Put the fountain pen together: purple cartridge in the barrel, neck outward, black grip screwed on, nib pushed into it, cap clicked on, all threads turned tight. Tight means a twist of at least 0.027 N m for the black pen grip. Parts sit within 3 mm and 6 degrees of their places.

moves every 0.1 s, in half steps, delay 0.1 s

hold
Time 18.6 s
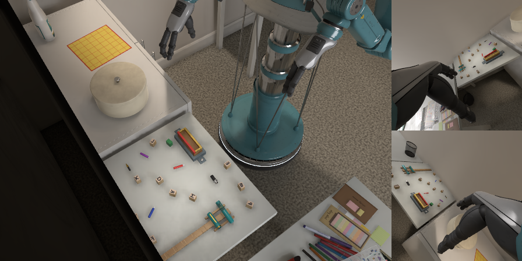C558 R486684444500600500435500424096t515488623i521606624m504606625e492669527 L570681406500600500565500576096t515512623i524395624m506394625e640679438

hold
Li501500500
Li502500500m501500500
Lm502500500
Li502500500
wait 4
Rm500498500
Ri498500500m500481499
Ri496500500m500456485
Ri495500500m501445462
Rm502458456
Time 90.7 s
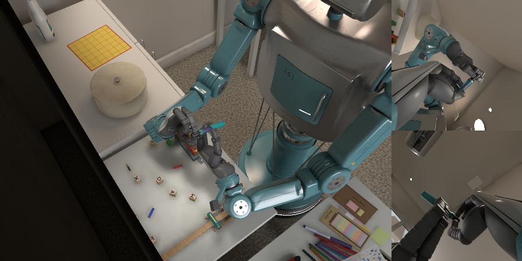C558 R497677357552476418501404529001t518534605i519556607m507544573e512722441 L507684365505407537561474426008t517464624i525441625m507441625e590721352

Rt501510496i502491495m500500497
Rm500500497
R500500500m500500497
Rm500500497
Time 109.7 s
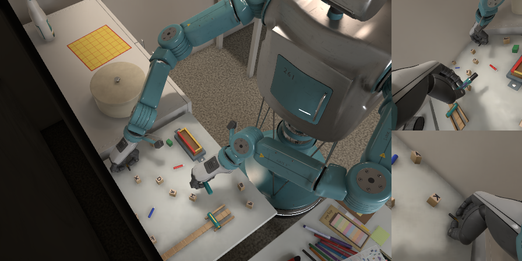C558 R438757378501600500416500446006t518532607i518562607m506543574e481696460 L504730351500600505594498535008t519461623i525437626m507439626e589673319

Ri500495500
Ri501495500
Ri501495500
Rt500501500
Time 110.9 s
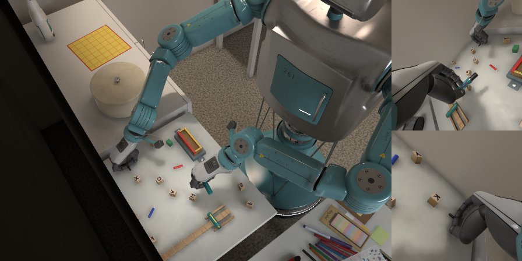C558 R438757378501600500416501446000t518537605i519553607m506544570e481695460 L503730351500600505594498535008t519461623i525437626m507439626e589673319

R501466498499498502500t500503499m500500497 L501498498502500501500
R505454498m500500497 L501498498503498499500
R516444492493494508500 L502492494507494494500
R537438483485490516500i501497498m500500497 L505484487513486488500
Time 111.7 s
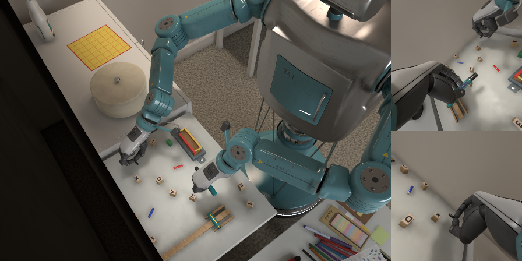C558 R451736371481596481427473437000t518537605i519553607m506544565e479694470 L506724347512596524584477550008t519461623i525437626m507439626e589670319

R585436461466474536500e508520512 L512466470531468476500
R586438459464474535500e512526507 L513468473529470477500
R583442460462472534500e516532502 L512470475527472476500
R581444459462472534500e519534497 L511470474524472477500
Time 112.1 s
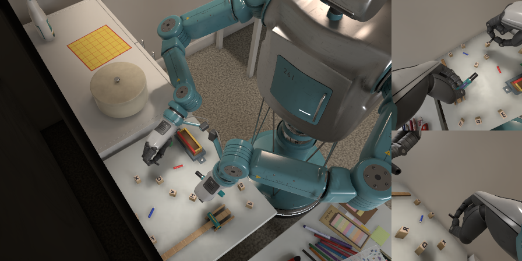C558 R468721361464581453451441436000t518537605i519553607m506544565e481698472 L509717342520585548565452559008t519461623i525437626m507439626e587667320

R577452460466474530500 L510474476523474481500
R570462459471478525500 L508480480519480484500
R559476461480486518500 L507488488513486488500
R547492465490492509500 L502494494
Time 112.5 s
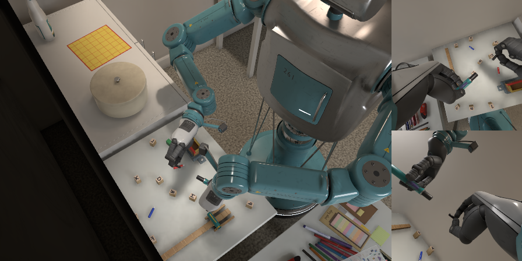C558 R483711352460559431475420446000t518537605i519553607m506544565e486706468 L511711338521574564547435559008t519461623i525437626m507439626e585666321

R535502473e513514468 L502498496501498498500
R523506481e507506477
R513504488e506504485
Re502502494 L500500500
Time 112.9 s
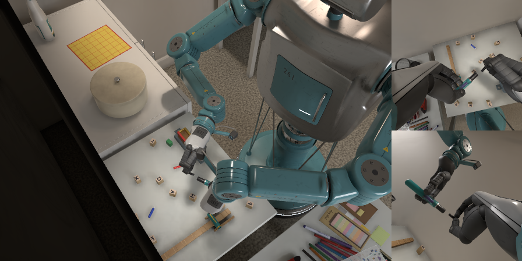C558 R490711347460557428478418447000t518537605i519553607m506544565e488708462 L511711337521572565545433559008t519461623i525437626m507439626e585666321

hold
hold
hold
hold
R500500500499504502500
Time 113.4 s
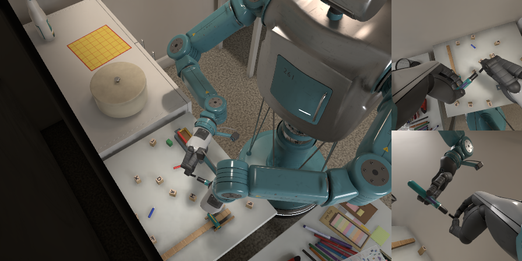C558 R490711346460557428478418447000t518537605i519553607m506544565e488708462 L511711337521573565545433559008t519461623i525437626m507439626e585666321

R500500500499508502500
R503498499499512502500
R503498499499512502500t501502500i500496498m500501500
R505498498499510502500
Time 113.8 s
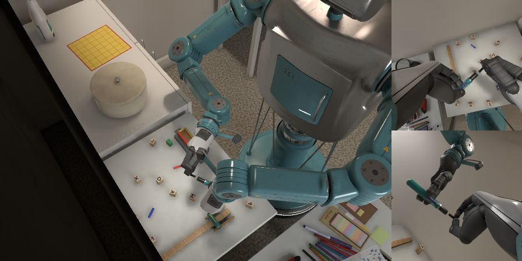C558 R490711346454556431476417449000t518537606i519553607m506544565e490710460 L511711337521573565545433559008t519461623i525437626m507439626e585666321

R506500496
R510502496
R510502496
R511502494
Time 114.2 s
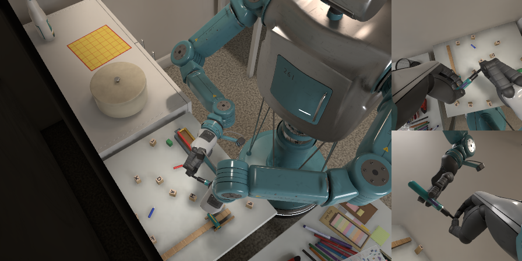C558 R492711346452555432475417450000t518537606i519553607m506545564e491711458 L511711337521573565545433559008t519461623i525437626m507439626e585666321

R514502493
Rt501504498
hold
Lt501478490
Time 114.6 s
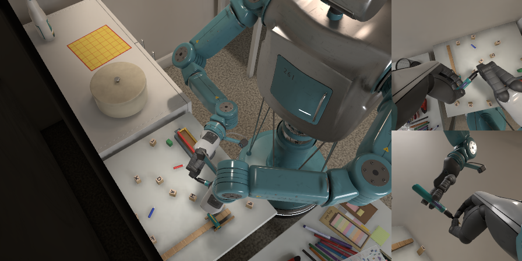C558 R494711345452555432475417450000t518537607i519553607m506545564e492712457 L511711337521573565545433559008t519461623i525437626m507439626e585666321

Lt500478490
Lt499478490
R503500499t501508496i502494496m500500501 Lt498477490
R506500496t501512493i502489493 Lt497477490
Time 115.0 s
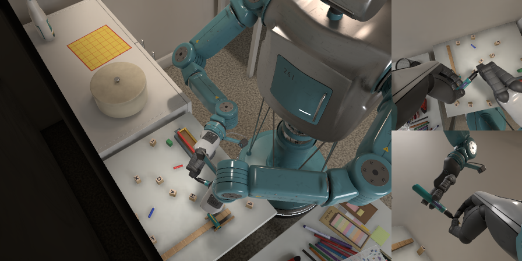C558 R494711345452555432475417450000t518537606i519553607m506545565e492712457 L511711337521573565545433559008t518461623i525437626m507439626e585666321

R511502494t502515492i503487492m500500499 Lt497477489
R516502493i501487491
R516502493e503500488
R512502492m500500499
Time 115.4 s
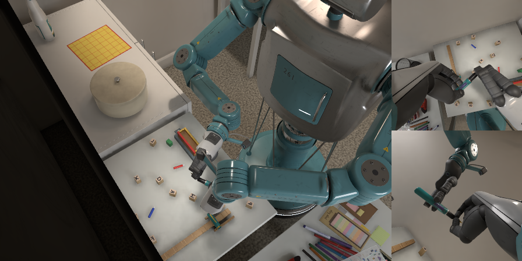C558 R496711344452555432475417450000t517539606i519553608m506545564e493712455 L511711337521573565545433560008t515461623i524437626m507438626e585666321

R511502494t503512493i503486490
hold
hold
hold
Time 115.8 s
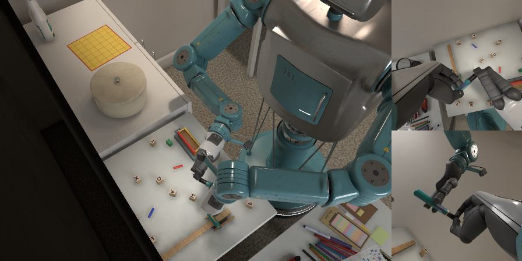C558 R497711343452555432475417450000t517539605i519553608m506545563e493712454 L512711337522573565544433560008t514460622i524437626m506437626e586666321

R501504498
R497502501
R492502503
R488502504
R487500506
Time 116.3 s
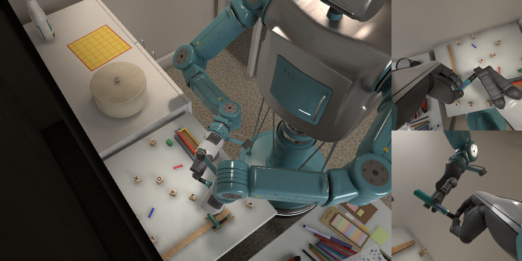C558 R496711344452555432475417450000t517539606i519553608m507545563e492712455 L511711337521573565545433560008t515460622i524437626m506437626e585666321

R487500506
hold
hold
hold
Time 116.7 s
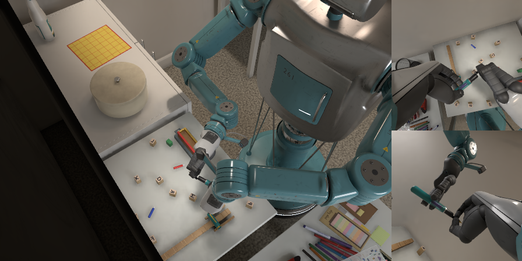C558 R494711345452555432475417450000t518539606i519553608m507545563e492712457 L511711337521573565545433559008t514460622i524438626m507437626e585666321

hold
R494498504
R488496508
R480494513
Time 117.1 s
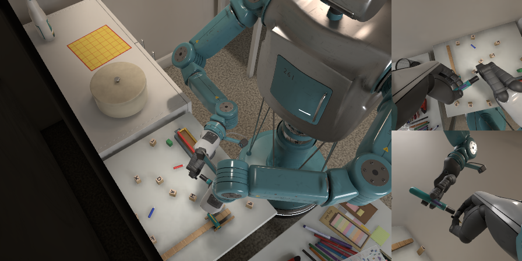C558 R493711345452555432475417450000t518539606i519553608m507545563e491711458 L511711337521573565545433559008t513460622i524439626m507436626e585666321

R474494517503500499500 L501500498
R479504520509500495500e481480520 L507500492502500501500
R494516519518500488500 L514498482505502504500
R513534516530500480500 L523498470506502507500
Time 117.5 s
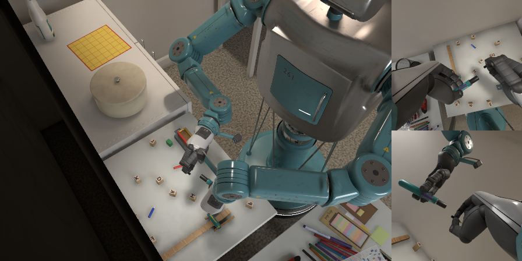C558 R489711349454559434473420447000t518539606i519553608m507545563e488708461 L512711336521572566546433559008t513460622i524439626m507436626e587666320

R528552516539500473500 L530498463507502509500
R540562514542500470500 L531496461507504509500e542502476
R544566514545500469500 L528498464508504507500
R547570511548500468500e506490459 L519498475507502505500
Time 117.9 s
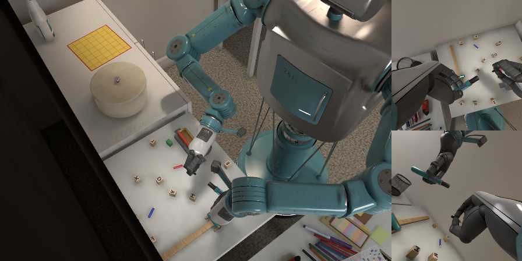C558 R495723353468583454459444428000t518539606i519553608m507545563e488707457 L518710329518570569551433554008t513460622i524439626m507436626e595667315

R551574508548500468500e510494454 L510500485503500503500
R552576504545500469500e518502451 L505500493
R553578502542500470500e523508453
R542574502536500476500
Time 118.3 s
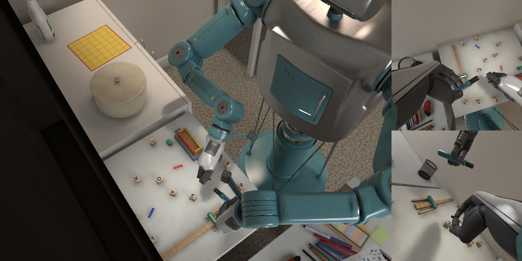C558 R507739355489598484450481415000t518539606i519553608m507545563e491707448 L520710326517569570553433553008t513460622i524439626m507436626e597668314

R532568502526500483500
R516558502515500489500
R506546500
R502532501t502512494i504486489
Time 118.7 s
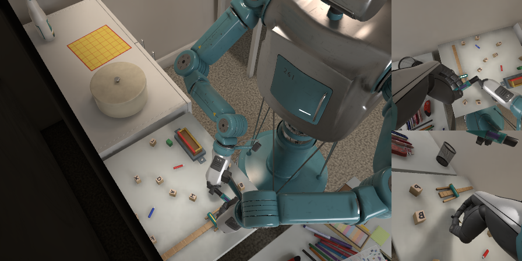C558 R513753356501600501449501414000t518539606i519553608m507545563e495710444 L520710326517569570553433553008t513460622i524439626m507436626e597667314

R500522500
R500514500
R498508499
R500506500
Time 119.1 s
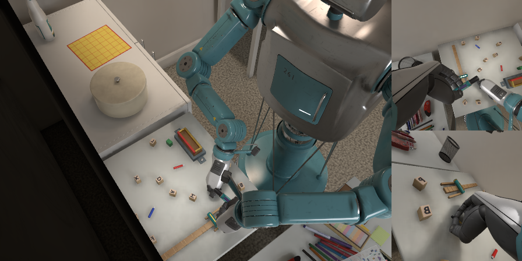C558 R513757356501600500449501414000t518538606i519553608m507545563e496711445 L520710326517569570553433553008t513460622i524439626m507436626e597667314

L500500500
hold
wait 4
L499498497
hold
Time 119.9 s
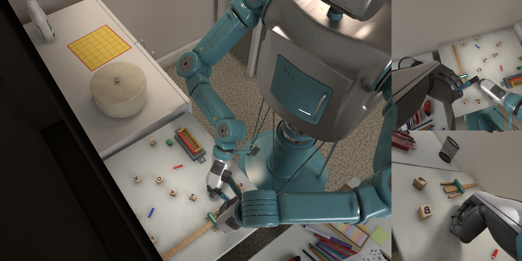C558 R513757356501600500449500414000t518538606i519553608m507545563e496711445 L520710326517569570553433553008t513460622i524439626m507436626e597667314

hold
hold
Rt501506497i502492495
Rt500499500i500499500
R500504500i500501500
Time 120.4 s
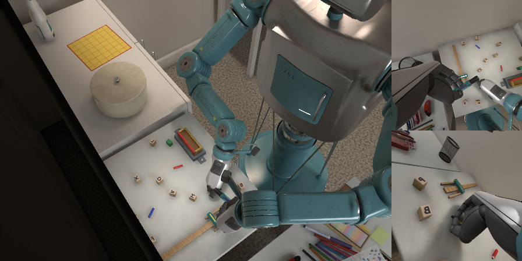C558 R513757356501600500449500414000t518538606i521553608m506545563e496711445 L520709326517569570553433553008t513460622i524439626m507436626e597667314

Rt500499500i498502500
Rt500498500i499503500
Rt500497500i499504500
Rt500493501i498510500m500499504
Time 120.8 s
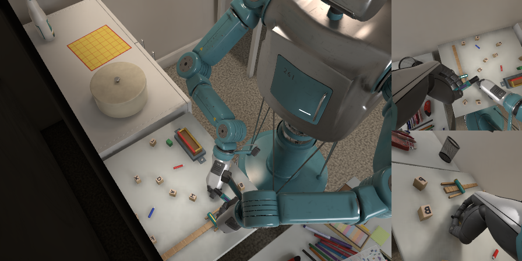C558 R513757356501600500449501414000t518536606i519554607m506545563e496711445 L520709326517569570553433553008t513460622i524439626m507436626e597667314

Rt500492502i498510501m500500506
Rt499493502i498509501m500500506
Rt500495500i499506501m500500506
R499500502t500500499i500501500m500499506
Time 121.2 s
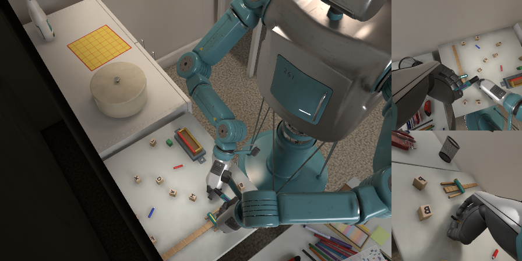C558 R513757356501600500449500414010t518529607i518564607m507544569e496711445 L520709326517569570553433553008t513460622i524439626m507436626e597667314

R497498501t500504498i500496499m500500502
R494496504t500506499i501495499m500500497
R491496505m500500497
R491500505i500498500m500500497
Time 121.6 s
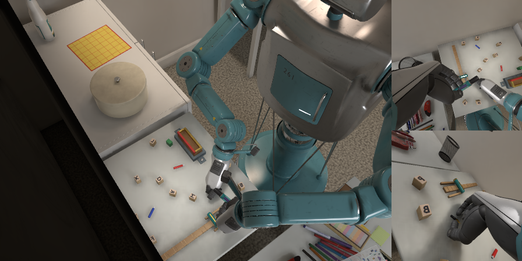C558 R512757357501600500449501414005t518532605i518562606m507544571e495711446 L520710326517569570553433553008t513460622i524439626m507436626e597667314

R495506502t500498501i500501501m500500504
Ri500500501
R498504499t500498501i500501501m500500502
Rm500500502
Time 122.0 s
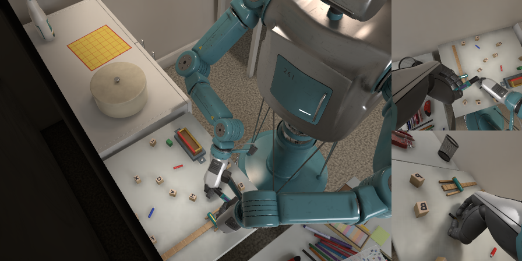C558 R511757357500600500449500414005t518532606i518561607m507543573e495711447 L520709326517569570553433553008t513460622i524439626m507436626e597667314

Ri499502501
hold
Rt500503500i500499501
Rt500505500i500496501
hold
Ri501496500
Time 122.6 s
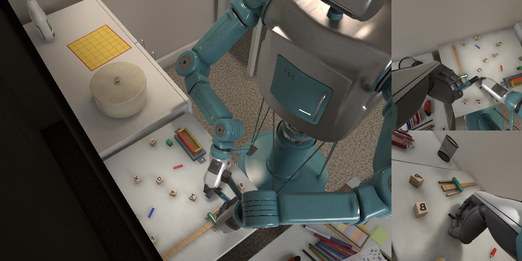C558 R511757357500600500449500414000t518535606i518559608m507543575e495711446 L520710326517569570553433553008t513460622i524439626m507436626e597667314

Rt500502500i501495500
hold
Rt500502500i500496501
Rt500497500i500501501
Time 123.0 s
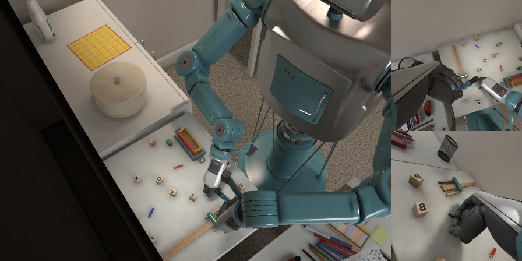C558 R511757357500600500449500414000t518537606i519554607m507543575e495711447 L520709326517569570553433553008t513460622i524439626m507436626e597667314

Rt500500499i500499499m500500499
Rt500502498i500498498m500500497
Ri500497499
R501500503m500500497
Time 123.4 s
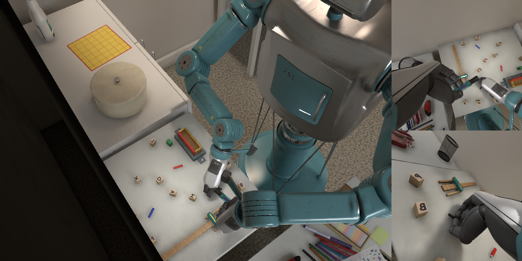C558 R511758357500600500449500414000t518537605i519553606m507543572e495711447 L520710326517569570553433553008t513460622i524439626m507436626e597667314

R502496501m500500497
R500488500m500500497
R500478500m500500497
R500466500t500501500i500499500m500500497e487484495
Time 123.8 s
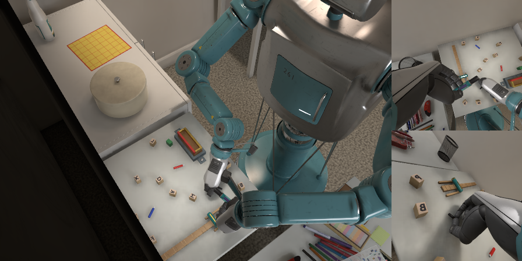C558 R511755357501600500449501414000t518537605i519553607m507543569e495710446 L520710326517569570553433553008t513460622i524439626m507436626e597667314

R498454499497500501500m500501498e486480492
R497438497493502508500e487478495
R494424493486502514500i500498499e487478495
R491410490478504521500t500502499m500500501 L502500501
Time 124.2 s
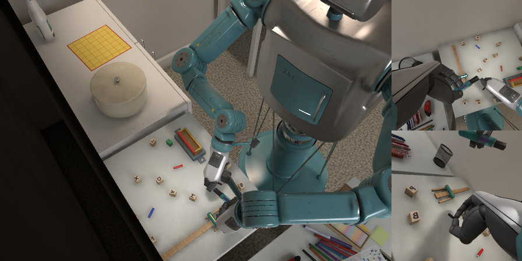C558 R510743356495600495449493414000t518537606i519553607m507544567e492706445 L520709326517569570553433553008t513460622i524439626m507436626e597667314

R487402488472506527500 L502500501501502498500
R486398488466508531500 L507496505499504493500
R486398488466508531500e489476489 L511490511494506487500
R486400486466508531500e492472484 L517484518489510478500
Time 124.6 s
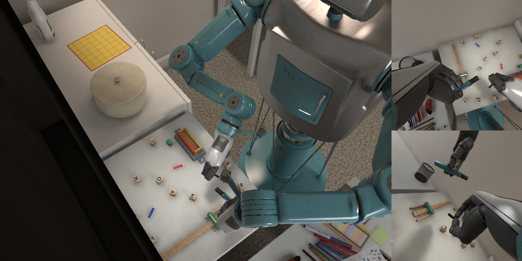C558 R507721353474593473449463422000t517537606i519553607m507544568e490702444 L521709327522569569551431552008t513460622i524439626m507436626e596666315

R490406483468506530500t500502500 L522480520490512472500
R497426481475504524500 L521482517491512475500
R505450476482504518500 L516488513493508480500
R516480472489502511500 L508492507496506490500
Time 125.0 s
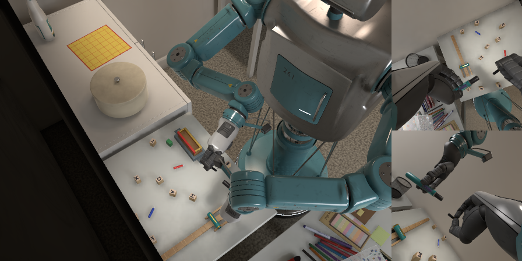C558 R505705349457580458455441433000t517537606i519553607m507544568e490698439 L526705330539568562543427554008t513460622i524439626m507436626e590662318

R523500470 L503498503498502495500
R520508478499500502500
R512506486 L500500500
R505504493
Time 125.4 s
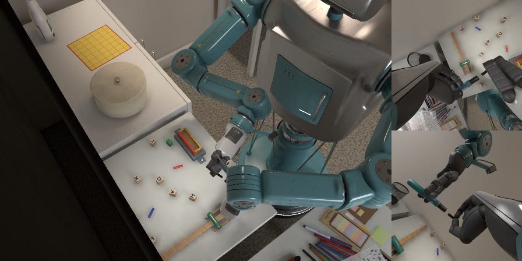C558 R509705344455578457456439434000t517537606i519553607m507544568e493699434 L526705330541568561541427554008t513460622i524439626m507436626e590661318

R503502497
hold
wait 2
R500498500500504500500
R502498501499508502500e505494489
